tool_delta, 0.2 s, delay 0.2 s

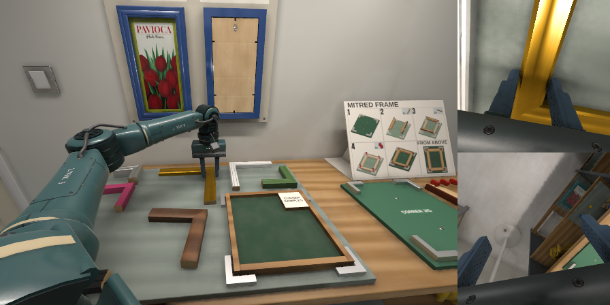R 461 30 -76, 0 100 0, -79 0 61, 110. L -66 330 563, 0 100 0, -100 0 -9, 35. Base. Head 37 24. Camera 366, 0 40 91, 100 0 0

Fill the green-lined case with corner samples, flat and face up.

L503499466500500496488 B500500500 E500500
